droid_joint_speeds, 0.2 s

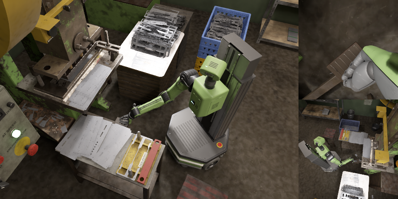R joints 8 20 66 -49 -140, 509 -440 210, 73 -58 -36, -28 22 -93, 0, tips 13 41 124, 22 49 125, 4 51 125, -12 51 122. Torso joints 245. Base. Camera 852 659 1978, -30 -53 -79, -88 48 1

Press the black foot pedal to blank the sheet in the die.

[0.02, -0.01, -0.06, 0.04, -0.01, 1.00, 0.000, 0.000, 0.000, 0.000, 0.000, 0.000, 0.000, 0.000, 0.000, 0.000, 0.000, 0.000, 0.002, 0.000, 0.000, 0.00]
